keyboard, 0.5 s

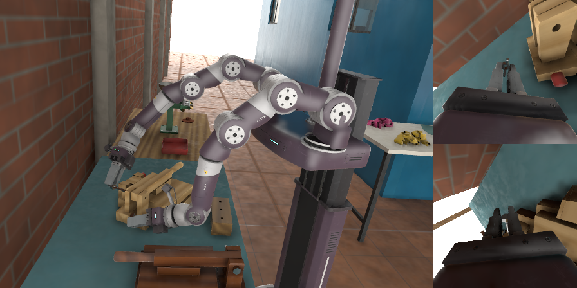R -317 571 1022, -21 70 -68, 26 71 65, 17. L -200 618 866, -90 39 19, 40 58 71, 15. Base. Camera 683, 4 35 94, 99 -10 0

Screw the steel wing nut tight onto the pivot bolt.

R> d9 s5 x17 L> x15
